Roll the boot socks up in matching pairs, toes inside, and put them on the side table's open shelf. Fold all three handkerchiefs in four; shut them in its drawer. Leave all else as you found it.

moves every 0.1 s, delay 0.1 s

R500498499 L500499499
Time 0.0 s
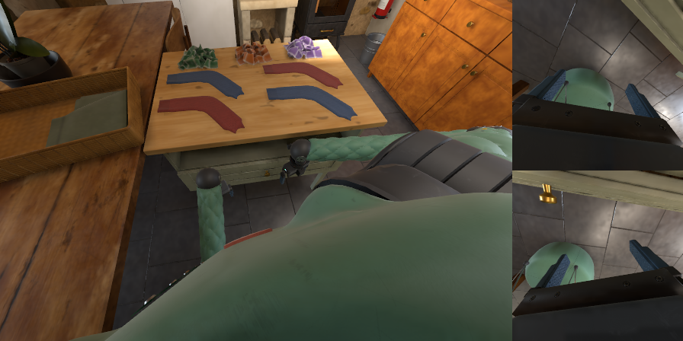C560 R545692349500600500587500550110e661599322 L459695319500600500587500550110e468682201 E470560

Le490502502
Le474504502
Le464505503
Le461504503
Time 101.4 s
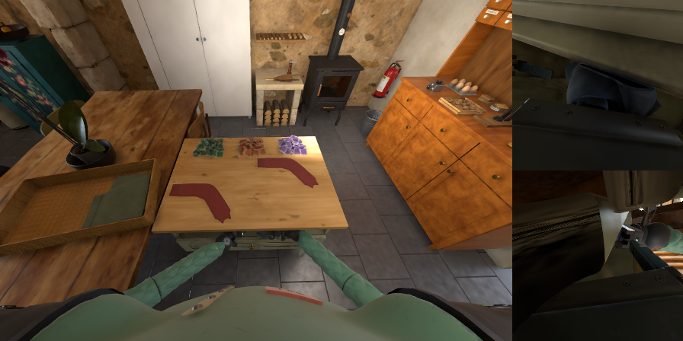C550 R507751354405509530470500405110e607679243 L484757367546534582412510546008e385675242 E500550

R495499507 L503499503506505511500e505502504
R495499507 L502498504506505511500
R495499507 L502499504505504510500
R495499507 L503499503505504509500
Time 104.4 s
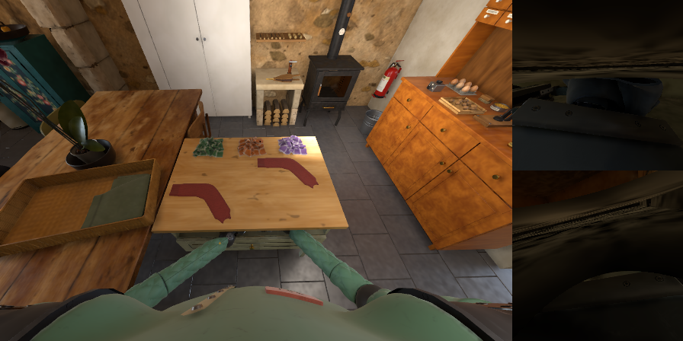C550 R496751364405509530470500405110e598680253 L488758372547534582420476556008e389677246 E500550

R494498500 L499499497
R494498500 L499498497500500500500
R495499500 L499498497
R495499500
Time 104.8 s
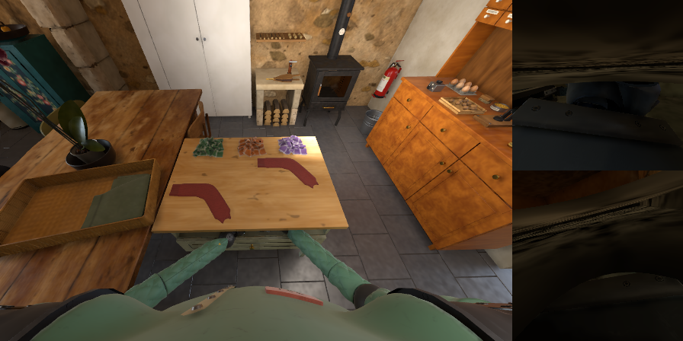C550 R493751364405509530470500405110e597681253 L487758372546534582421475555008e389676245 E500550

R494498500 L499499498
R495498500 L499499497
R495499500500501500500 L499498497
R495499500 L499498497
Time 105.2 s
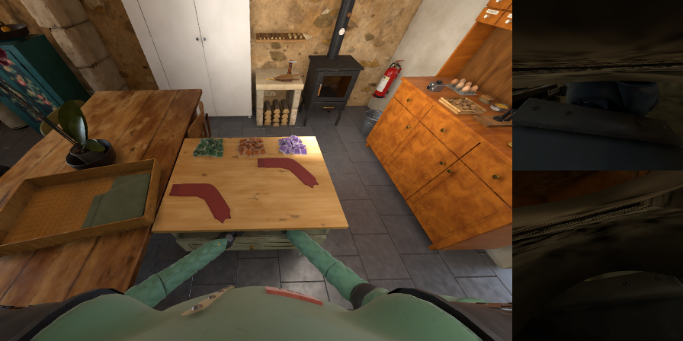C550 R491751365405509530470500405110e595681254 L487758371547534582420476555008e388676244 E500550

R495499500 L499499497
R495499500 L499499497
R495499500 L499498498
R495498500 L499498498
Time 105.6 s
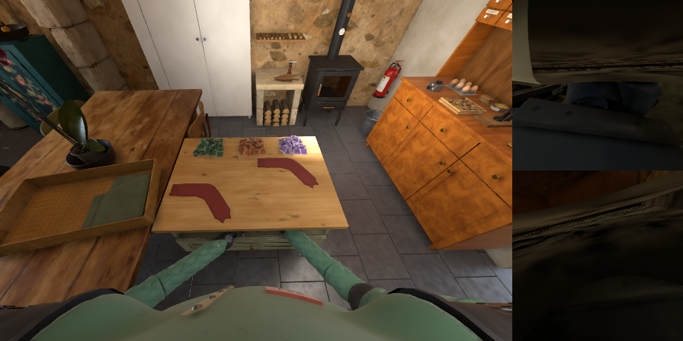C550 R489752365405509531469500405110e594681254 L486758370547534582420476555008e388676244 E500550

L500499498
R498498499 L500499498
hold
R499498500
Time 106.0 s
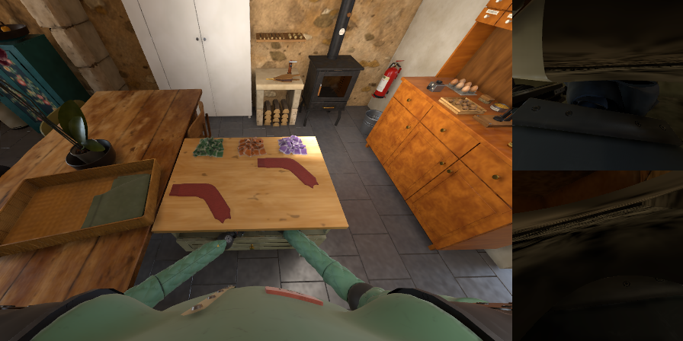C550 R487751365405509530470500405110e593682254 L486758369547534582421476556008e387676244 E500550

hold
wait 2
L500499498
L500498497
L500498496
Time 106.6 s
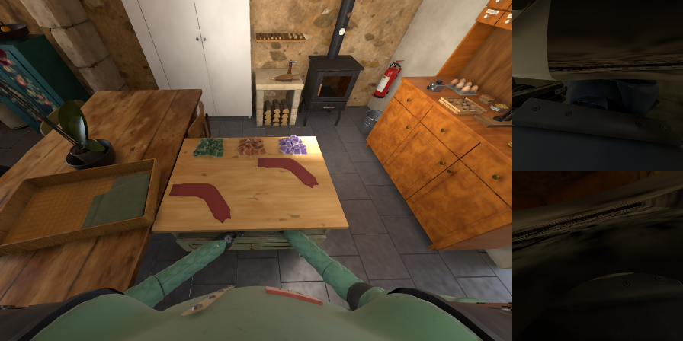C550 R487751365405509530470500405110e593682254 L485758369547534582421476556008e387676243 E500550

L499498495
L498497494
L498497493
L498497493
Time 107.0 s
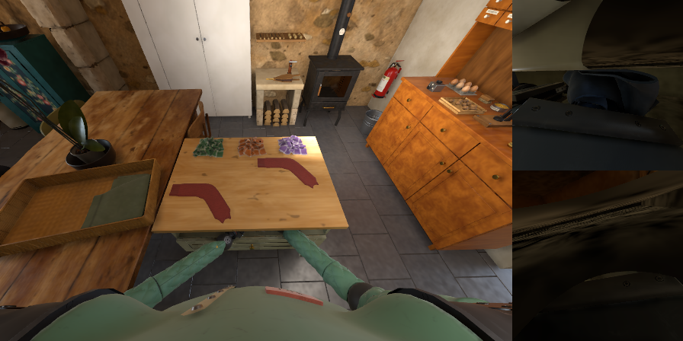C550 R487751365405509530470500405110e593682254 L485757367547534582421476556008e386675242 E500550

L498497492
L498497492
L498497493
L498497493
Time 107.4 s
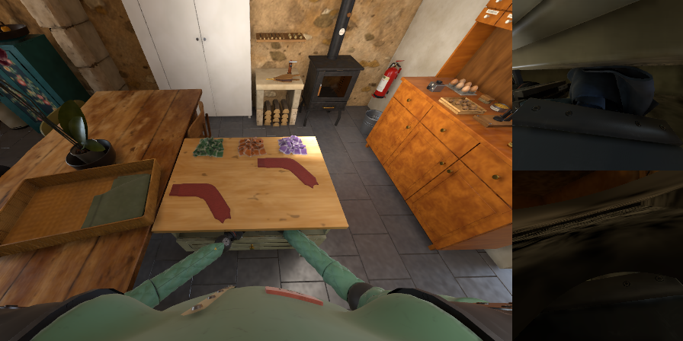C550 R487751365405509530470500405110e593682254 L483756365547534582421476556008e384675240 E500550

R500499501500501500500 L498497493
L498497493
L498497493
L499498494500500501500
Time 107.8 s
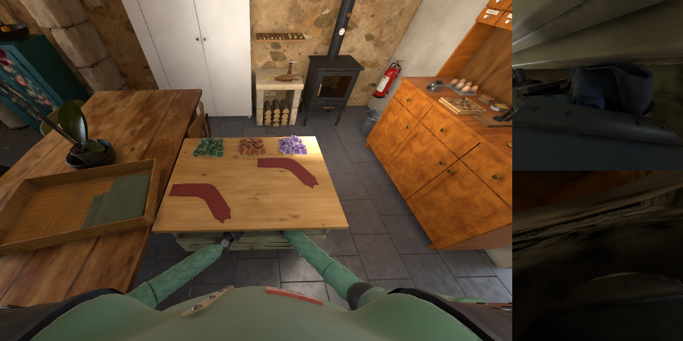C550 R487751365405509529470500404110e593681255 L482756363547534582420476556008e383674238 E500550

L500498496
hold
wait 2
L499499500
L498499502501500499510
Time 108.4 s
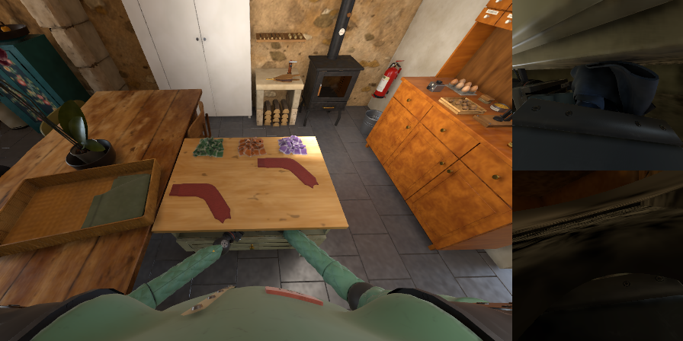C550 R487751365405509529471500404110e593681255 L482756363546535582421475556008e383674237 E500550

L497499503
L497499505500500500519
L498500504
L498500503
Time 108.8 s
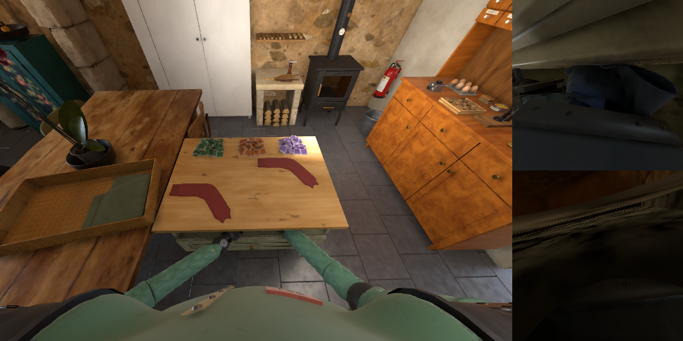C550 R488752365405509530470500405110e593682255 L481756364547534582420476555026e382674239 E500550

hold
hold
hold
L500498500500499500490
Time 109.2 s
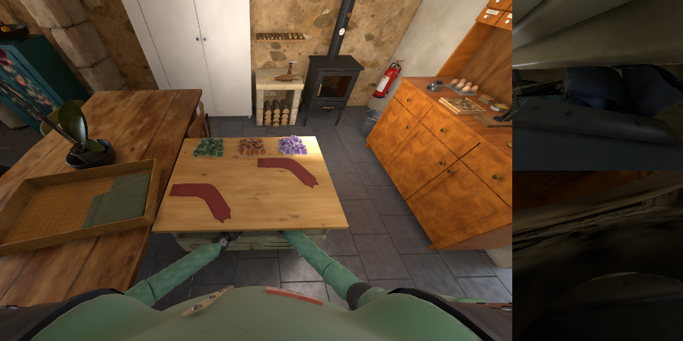C550 R487751365405509530470500405110e593682254 L480756365547534582420476556027e381673240 E500550

L502498499
L503499498500500500490
L504499497500500500490
L504499497
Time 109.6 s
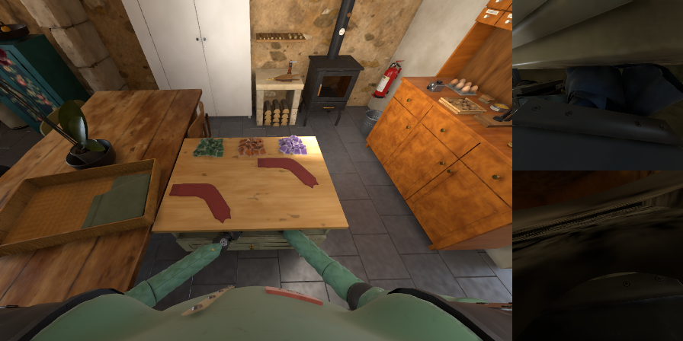C550 R487751365405509530469500405110e593682254 L480756365546534582420476555017e382674239 E500550

hold
L501498499
hold
hold
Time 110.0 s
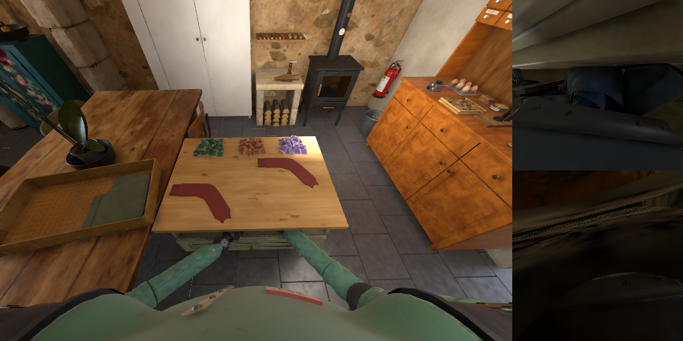C550 R487751365405509530469500405110e593682254 L481756364546534582420476555010e383674239 E500550

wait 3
L500498498
L499498496
L498498494
L497497494501501500500
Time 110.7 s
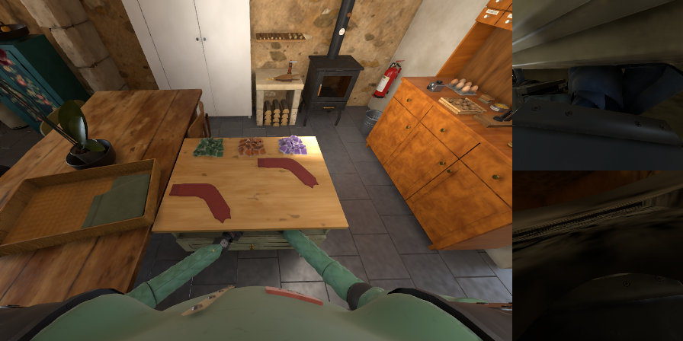C550 R487751365405509530469500405110e593682254 L481756363546534582420476555010e382674238 E500550

L497496493
L497496493
L498497492
L497497493500500501500
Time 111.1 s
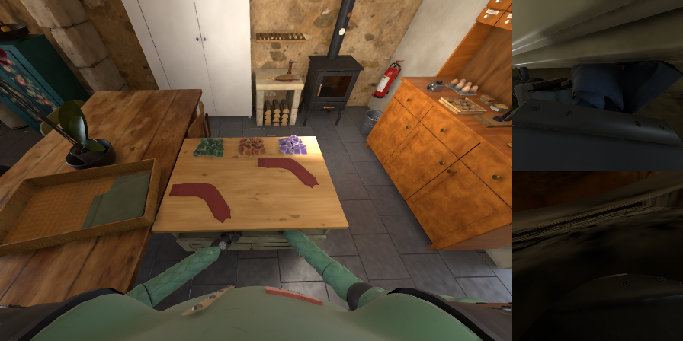C550 R487751365405509530469500405110e593682254 L480755361547534582420476555010e380673237 E500550

L497497492
L497497493
L498497494
L499497496
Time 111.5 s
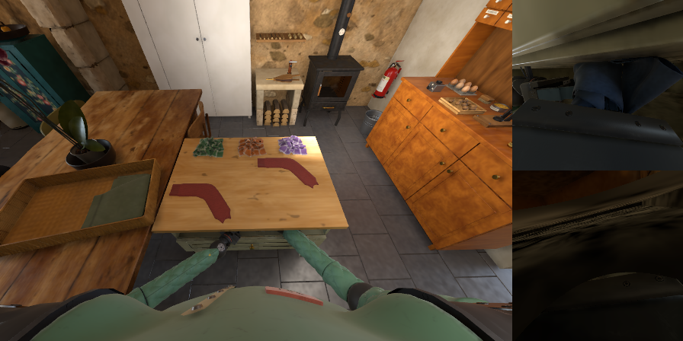C550 R487751365405509530470500405110e593682255 L478755358546534582421475555010e378672234 E500550

L499498497
hold
hold
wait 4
L501498500500500500495
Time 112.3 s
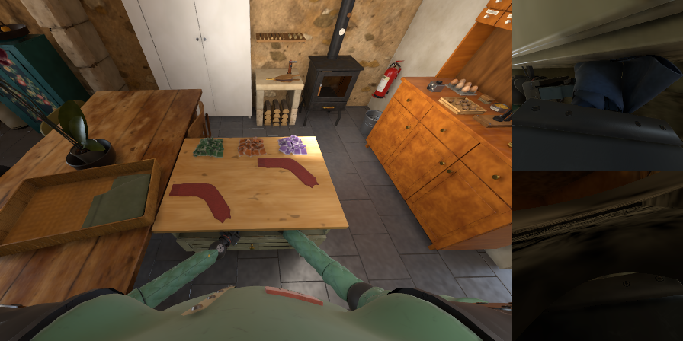C550 R487751365405509530469500405110e593682255 L478754357546534582421475555010e378672233 E500550

L501498500500500500495
L501499499
hold
hold
hold
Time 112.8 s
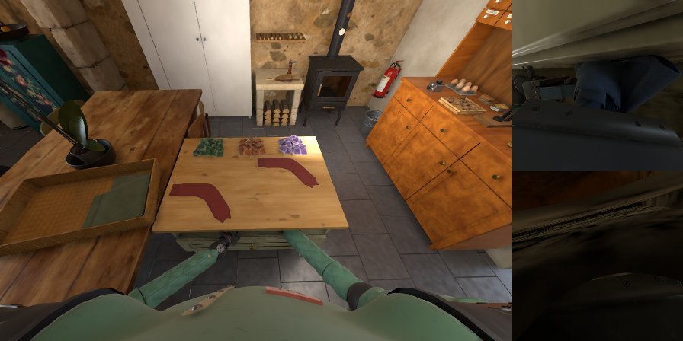C550 R487751365405509530469500405110e593682254 L478754357546534582421475555004e378672233 E500550

L500498499500500500490
hold
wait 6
R504499498 L501499498
R508499497500500500496 L501499496500500499500
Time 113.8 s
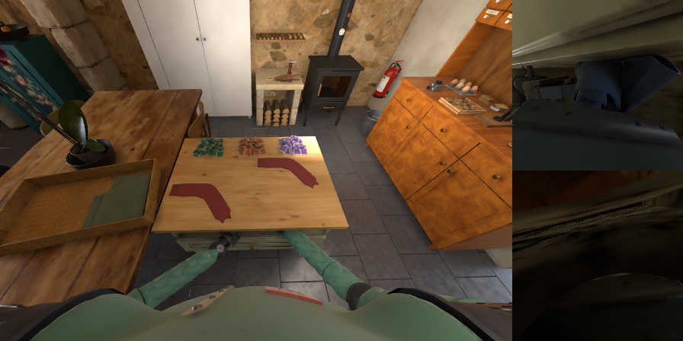C550 R488751365405509530469500405110e593682254 L478754357546534582421475555004e378672233 E500550

R516498495 L502499492
R522498493500500500491 L503499489500501498500
R529499491e520495494 L503500485500501497500
R533499489500500500487 L503500484501500497500
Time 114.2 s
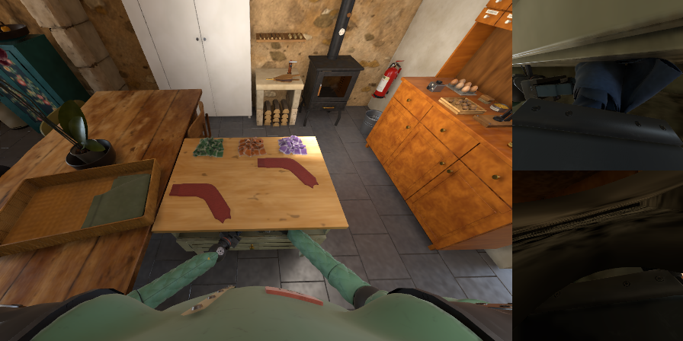C550 R495751363405509530469500405110e597681252 L478755354548533581420477556004e376671233 E500550

R535498489 L503500484501500497500
R535499489500500501483 L504500483500500497500
R534498489 L504500483500500497500
R533499486500499500496 L506499482500501497500
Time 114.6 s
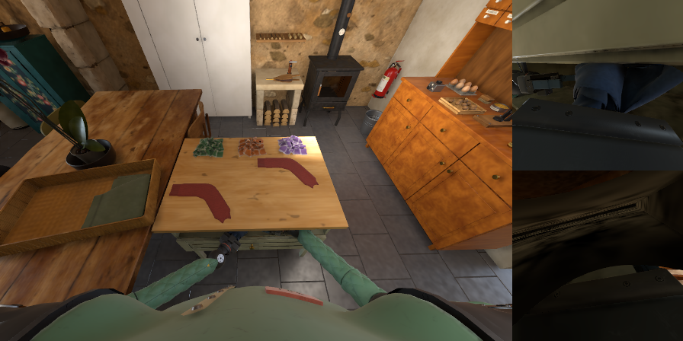C550 R511751358405509531469500405093e609678245 L480755346549530582419481556004e373670232 E500550

R531498485 L508498484499502497500
R530498482500499501497e520493489 L510498484499502497500
R527498478500498501500 L512497484500502497500
R526497476501498501500 L515495483500503497500
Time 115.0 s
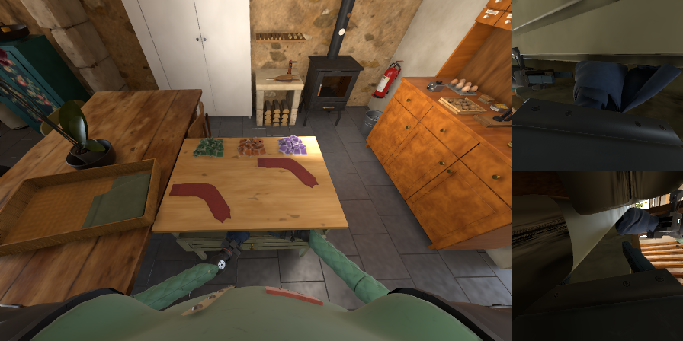C550 R522751352405509529471500404086e615676241 L483755340552529580420484558004e372669232 E500550

R524497473501498501500 L517494483499504497500
R523497472500498501495 L518494483499504496500
R523497472500497501500 L519494484499504496500
R522497472500497501500 L519494484499505497500
